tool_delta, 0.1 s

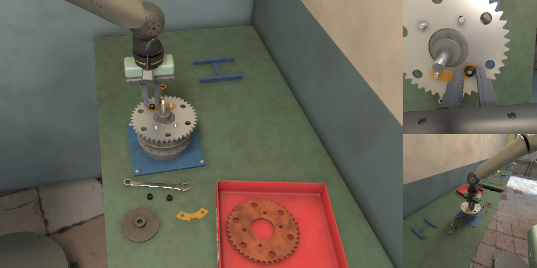R -95 645 721, 0 100 0, -99 0 -17, 17. Camera 777, 3 73 69, 100 -4 0

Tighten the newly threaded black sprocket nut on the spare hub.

R501500500500500445500
